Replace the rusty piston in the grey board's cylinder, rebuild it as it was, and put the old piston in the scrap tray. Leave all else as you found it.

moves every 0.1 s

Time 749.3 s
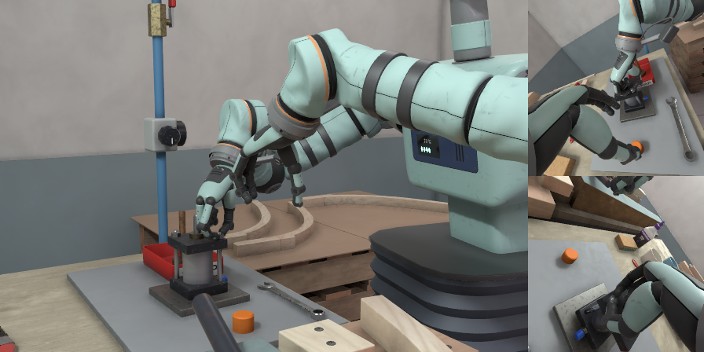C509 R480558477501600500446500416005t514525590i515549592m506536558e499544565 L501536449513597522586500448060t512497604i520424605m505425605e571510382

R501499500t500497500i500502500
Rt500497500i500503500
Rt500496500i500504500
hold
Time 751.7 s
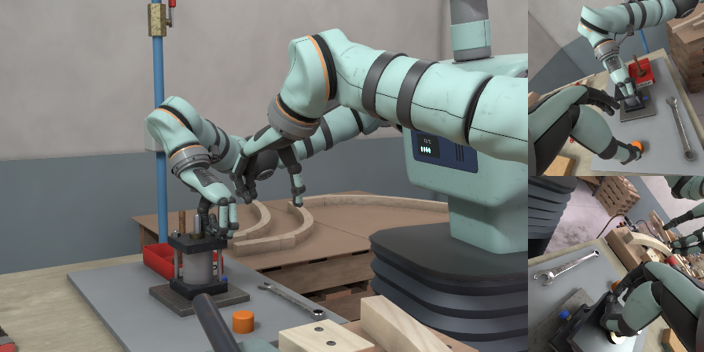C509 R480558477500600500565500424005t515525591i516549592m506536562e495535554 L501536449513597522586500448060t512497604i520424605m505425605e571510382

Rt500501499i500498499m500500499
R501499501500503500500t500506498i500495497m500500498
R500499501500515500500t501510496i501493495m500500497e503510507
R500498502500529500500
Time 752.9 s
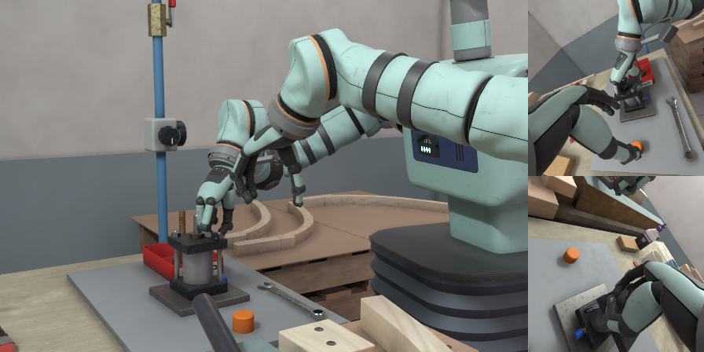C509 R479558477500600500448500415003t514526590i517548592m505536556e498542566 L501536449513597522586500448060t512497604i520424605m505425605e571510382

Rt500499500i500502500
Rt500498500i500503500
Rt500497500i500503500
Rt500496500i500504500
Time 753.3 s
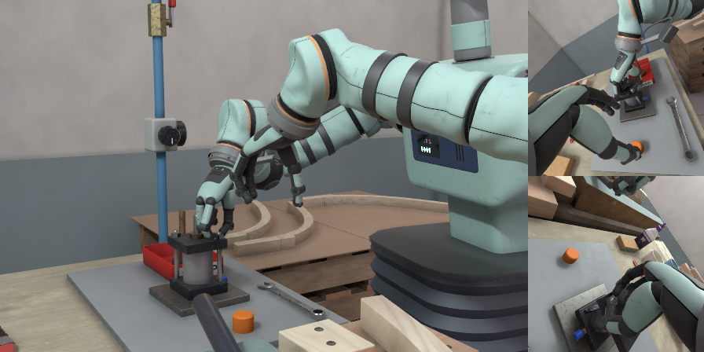C509 R479558477500600501448501415008t514523590i517551592m506536557e498542565 L501536449513597522586500448060t512497604i520424605m505425605e571510382

Rt500496500
Rt500499500i499504500m500500501
Rt501501500m500500503
R501499502500498500500i498502500m500500504
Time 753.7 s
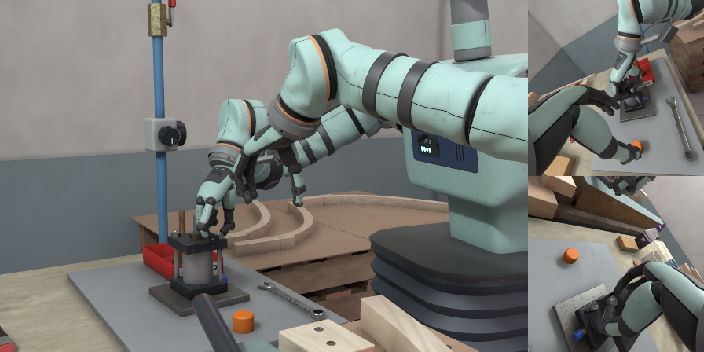C509 R480558477500600501448501414011t514522590i516555592m506536559e498542565 L501536449513597522586500448060t512497604i520424605m505425605e571510382

R501498501500487500500t500502500m500500504
R501497501500474500500
R501497501500465500500e499499498
R501497500499460500500
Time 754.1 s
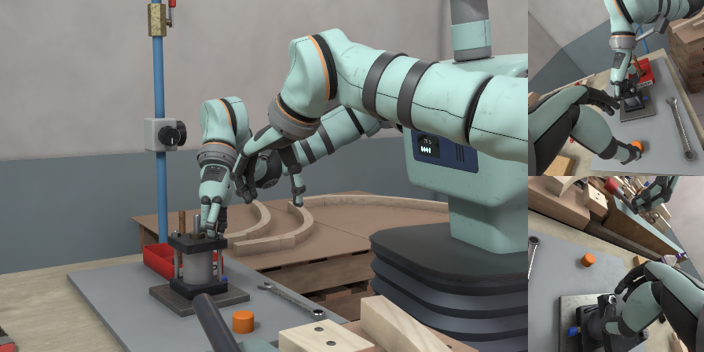C509 R480558477500600501488501401010t514523590i515556592m506536562e497541566 L501536449513597522586500448060t512497604i520424605m505425605e571510382

R501498500499458500500
R501499500500458500500t500502500i500497500
R502500500500461500500t500504500i500495500e498492478
R502500500499468500500
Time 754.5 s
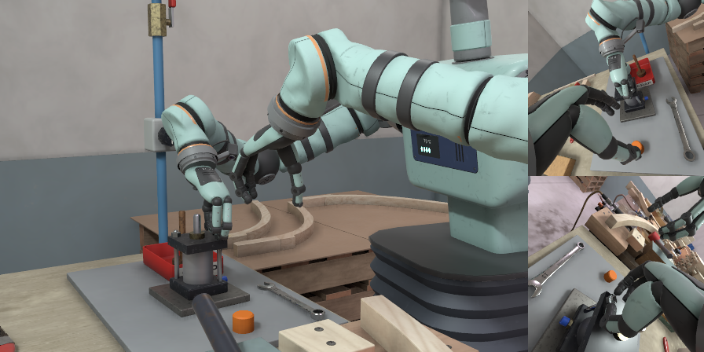C509 R480558477500600500546500411007t514525590i515552592m506536562e496538559 L501536449513597522586500448060t512497604i520424605m505425605e571510382

R502499501499481500500t501503500i501495500
R502499501500493501500t500498500i500495500
Ri500495500
R501498501500503500500t500499500i500499500
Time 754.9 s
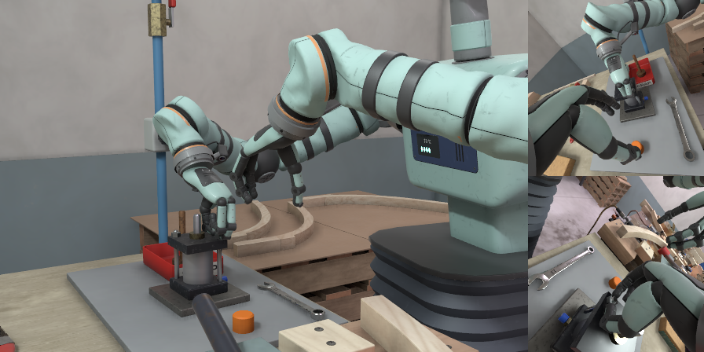C509 R480558477499600500555500417005t514524590i515548592m506536562e496537556 L501536449513597522586500448060t512497604i520424605m505425605e571510382

R500498501500515500500t501503499i501497498
R500499502500527500500t501507497i501495496m500500498
R500499502500535500500t501510496i502492495m500500497
R500499502500540500500e504509517
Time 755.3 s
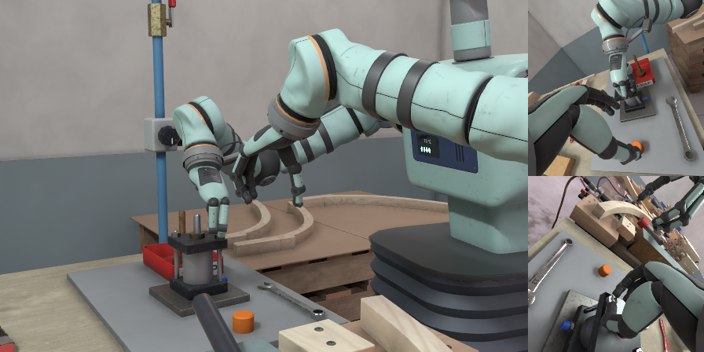C509 R480558477500600501516501401003t514526590i516548591m506536560e496539562 L501536449513597522586500448060t512497604i520424605m505425605e571510382

R500498502500542500500i501491496m500500497
R501499502500542500500i501491495m500500497e503505508
R501499502500539500500t501509496
R501499502500532500500t501507497i501493496
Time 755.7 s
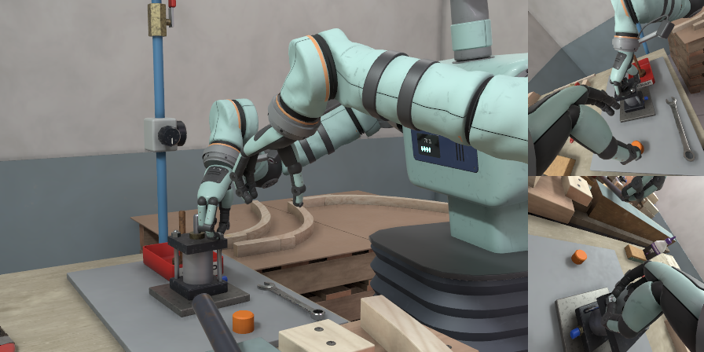C509 R479558477500600501457501410003t514526590i517548592m506536557e497541567 L501536449513597522586500448060t512497604i520424605m505425605e571510382

R502499501500519500500t500502499i499497499m500500501
Rt500499500i499500500
Rt500498500i500501500
Rt500497500i500502500
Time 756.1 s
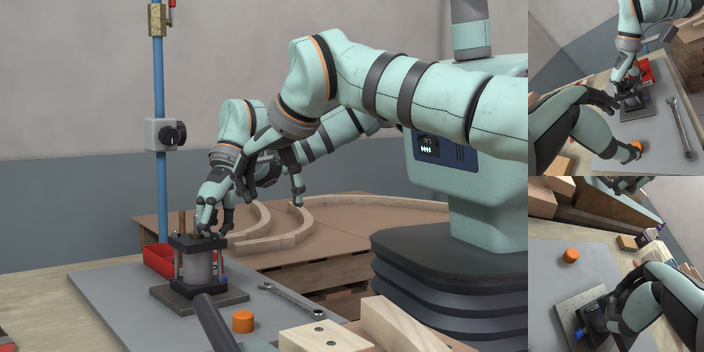C509 R480558477500600501447501415005t514525590i515549592m506536558e497541566 L501536449513597522586500448060t512497604i520424605m505425605e571510382

Rt500497500i499503500
Rt500496500i499507499m500500501
Rt500498500m500500503
Rt500501500m500500503
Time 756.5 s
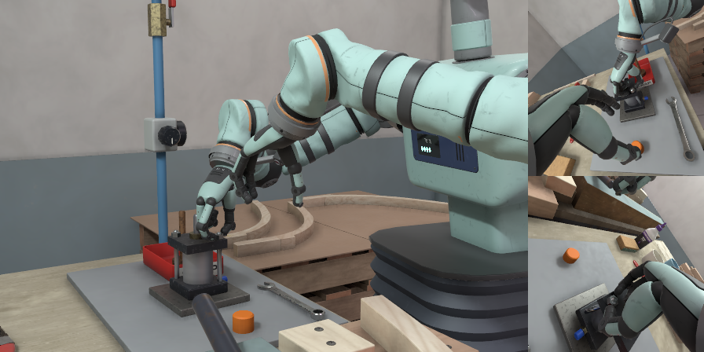C509 R480558477500600501448501415012t514521590i515555591m506536559e497541566 L501536449513597522586500448060t512497604i520424605m505425605e571510382

Rm500500503
R500498501500498500500
R501497501500486500500
R501497500500473500500
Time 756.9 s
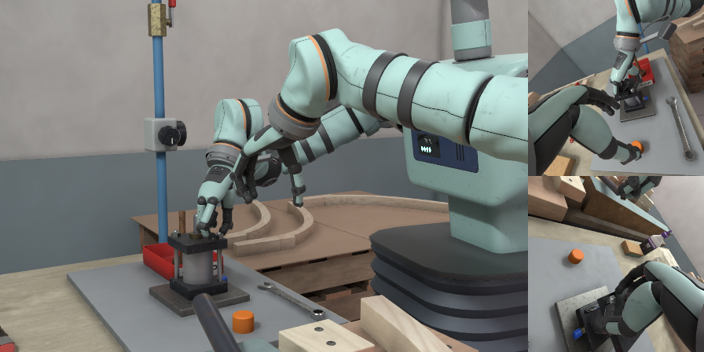C509 R480558477500600501461501408010t514523590i514556591m506536562e497540566 L501536449513597522586500448060t512497604i520424605m505425605e571510382

R501497500499465500500m499500501e500500498
R501497500499460500500
R501498500499458500500
R501499500500459500500e497494482
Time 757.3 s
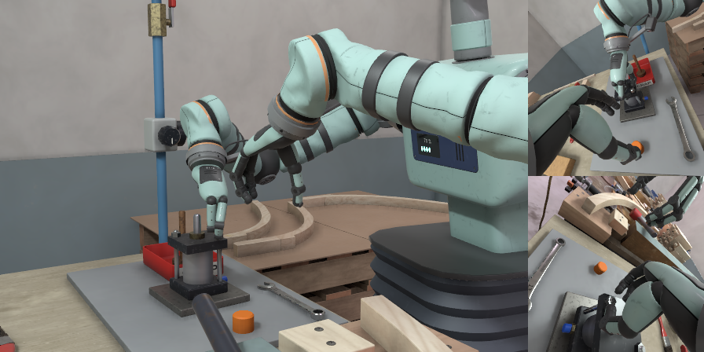C509 R480558477500600501520501402010t514523590i514556591m505536562e496539564 L501536449513597522586500448060t512497604i520424605m505425605e571510382

R502500501500462500500
R502500500499468500500
R501499501499481501500
hold
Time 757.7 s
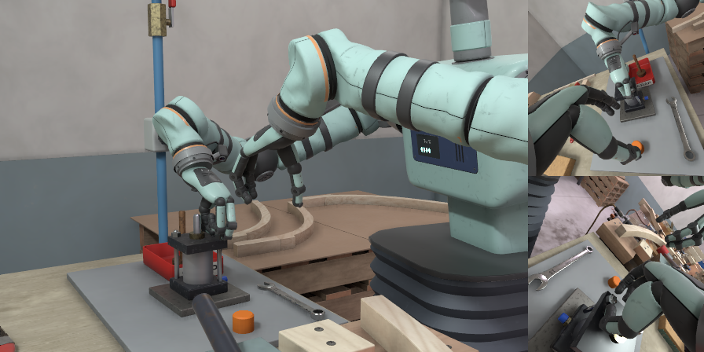C509 R480558477500600500555500417010t514523590i514556591m505536562e495536557 L501536448513597522586500448060t512497604i520424605m505425605e571510382

hold
hold
R501499501501507500500t501502500i500498500
R501499501501512500500t501505500i501496500
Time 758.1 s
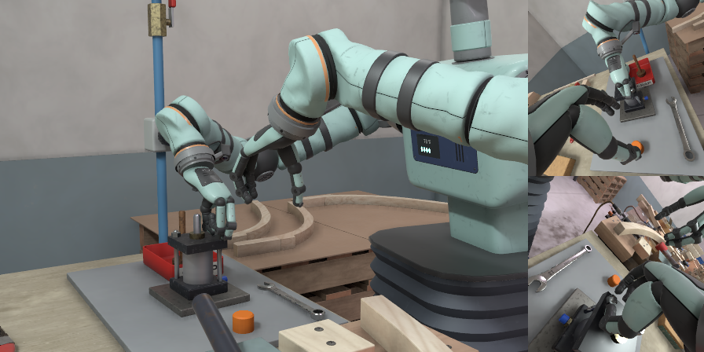C509 R480558477499600501549501413009t514524590i514555591m505536562e495536558 L501536449513597522586500448060t512497604i520424605m505425605e571510382

R501498501500509500500i501496500
Ri500495500
Rt500497500i500496500
Ri500496500
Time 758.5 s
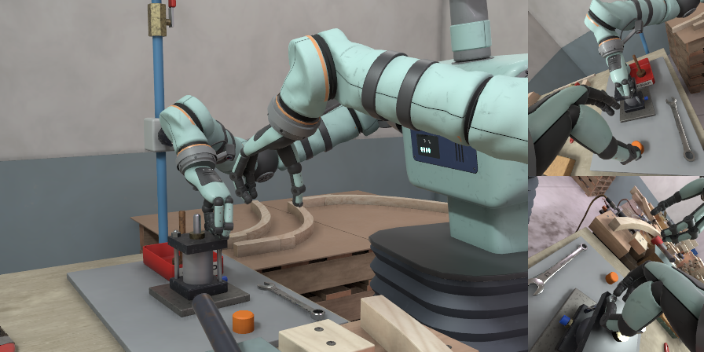C509 R480558477500600500545501411006t515525590i515550591m505536562e495537559 L501536449513597522586500448060t512497604i520424605m505425605e571510382

R502499501500501500500i501495500
R501499501500504500500i501495500
R500499501500517500500i501495500
R500499502500533500500t500502499i500499498e504509515
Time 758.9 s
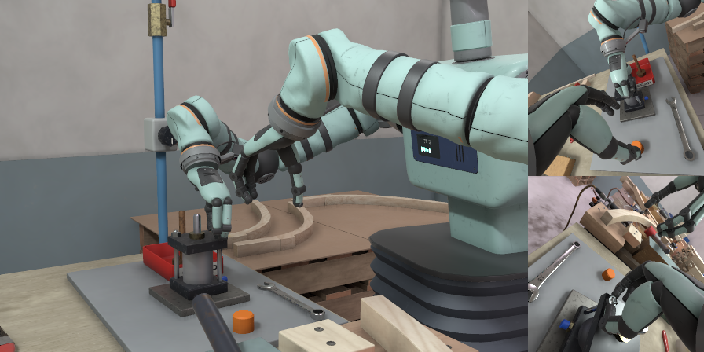C509 R480558476500600501527501404006t514523590i516547592m505536562e496538561 L501536448513597522586500448060t512497604i520424605m505425605e571510382

R500499503500545500500t500506498i500496497m500500498
R499498503500550500500t501510497i501493495m501500497e503506514
R500498503500547500500
R501498502499540501500t501505498i502493496
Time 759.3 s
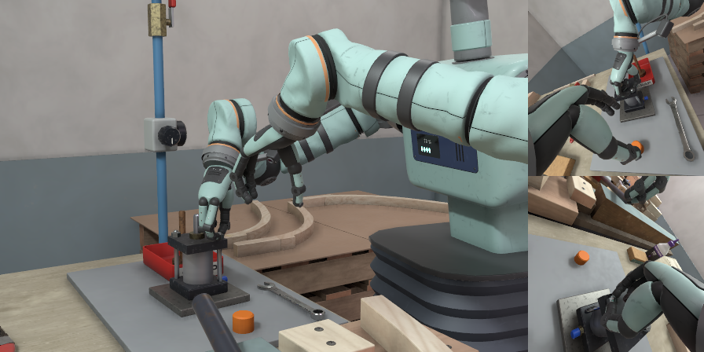C509 R480558477501600501459501409004t515526590i515548592m506536560e497540567 L501536449513597522586500448060t512497604i520424605m505425605e571510382

R501498501499524501500t500501499i501497499m499500501
Rt500499500i500501500m499500502
R501499501500501500500t499498500i499502500
R501499501t499497500
Rt499496500i499503499
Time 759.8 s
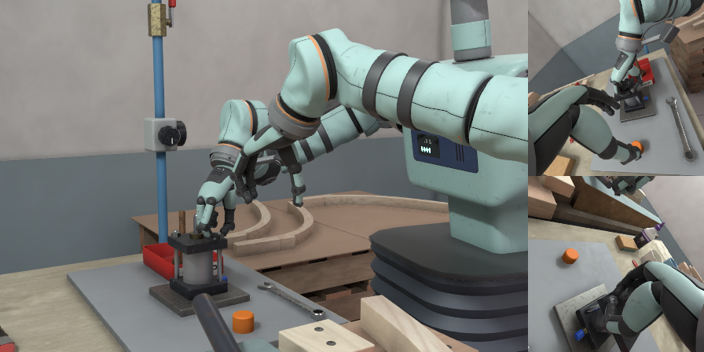C509 R480558477500600500447500415007t514524590i515550592m505536561e497540567 L501536449513597522586500448060t512497604i520424605m505425605e571510382

Rt500497500
Rt500499500i499506500
R501498501500498500500t501502500
R501498501500487500500m500500501
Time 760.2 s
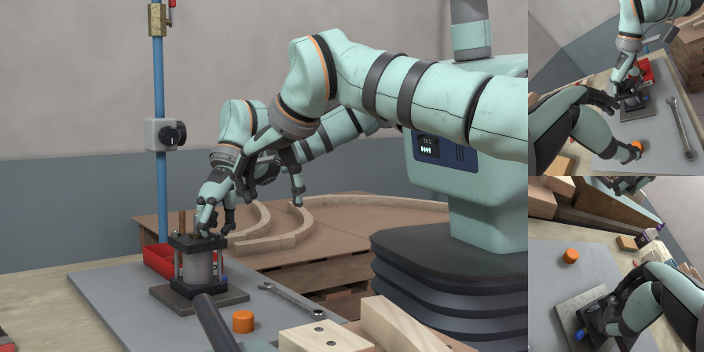C509 R480558477500600500448500415011t514522590i514555592m505536561e497540567 L501536449513597522586500448060t512497604i520424605m505425605e571510382

R501497500500474500500i500501500e500501501
R501496500500465500500
R501497500500460500500
R501498501500458500500e499496487
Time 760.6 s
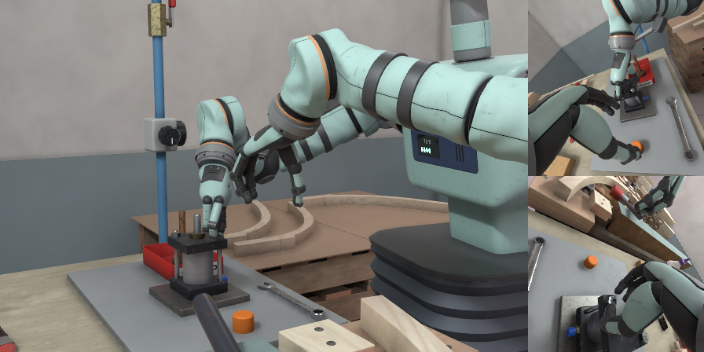C509 R480557477500600501494501400010t514523590i514556592m505536562e496538566 L501536449513597522586500448060t512497604i520424605m505425605e571510382

R502500501499458500500t500502501i500497500
R502500500499462500500t500504501i500495500
R501500500500468500500t500504500i500495500
R501499500500481500500t500499500i501494500
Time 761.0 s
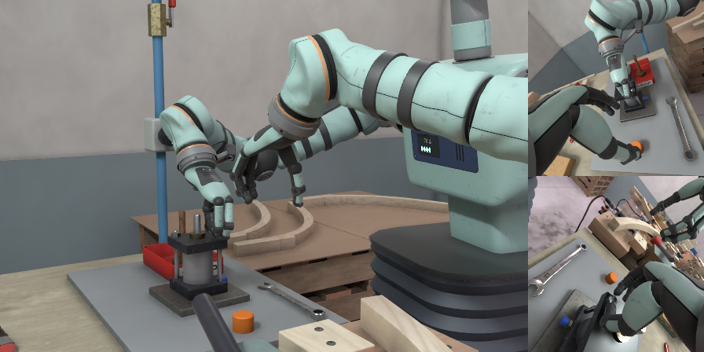C509 R480558477500600500549500413006t514526591i515552592m505536562e495535559 L501536449513597522586500448060t512497604i520424605m505425605e571510382

R502499501500493500500i501494500
Ri501494500
R501498501500503501500
R500498501500515501500t500504498i500497497m500500499
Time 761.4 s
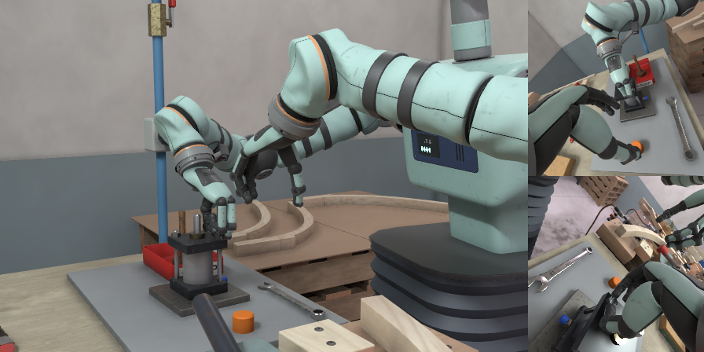C509 R480558477500600500553500415006t514524591i516547593m505536562e495535558 L501536448513597522586500448060t512497604i520424605m505425605e571510382

R500499502500527500500t501507497i501495496m500500497
R500499503500535500500t501508497i501494496e504511517
R500499502500540500500i501493496m500500497
R500499502500542500500t501507497i502491495m500500497
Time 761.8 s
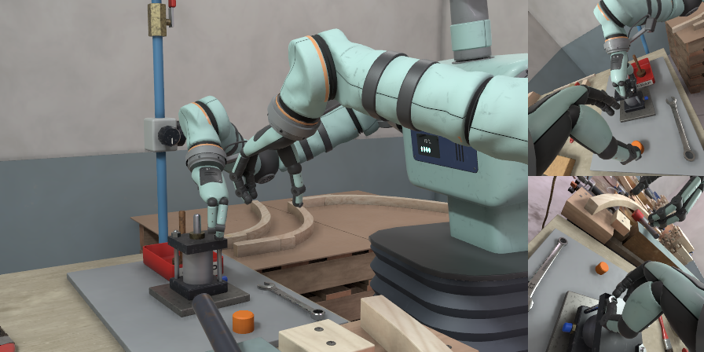C509 R480558477500600501506501400004t514526590i515548592m505536559e496538565 L501536449513597522586500448060t512497604i520424605m505425605e571510382

R501499502500542500500t501508497e502504508
R501499502500539500500m500500497
R502499502499532500500t501506498i501493496
R502498501499519500500t501502499i500497499m500500501
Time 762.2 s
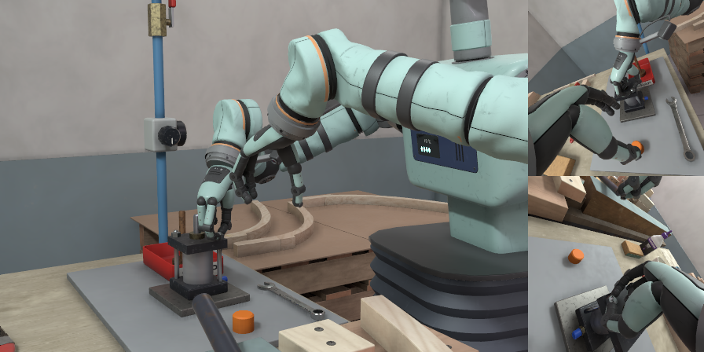C509 R479558477500600500452501413004t514526590i517548592m505536556e496539567 L501536449513597522586500448060t512497604i520424605m505425605e571510382

Rt500499500i499500500
Rt500498500i499502500
Rt500497500i499502500
Rt500497500i499503500
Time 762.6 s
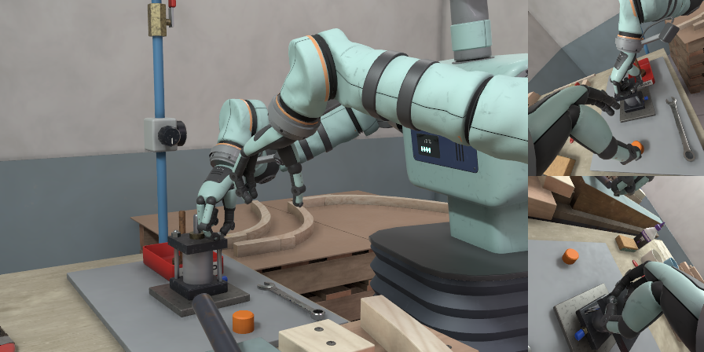C509 R480558477501600500446500416006t514524590i516550592m505536558e496539567 L501536449513597522586500448060t512497604i520424605m505425605e571510382

Rt500496500i499505500
R500499501t500499500i499506499m500500502
Rt500501500m500500503
Rm500500504
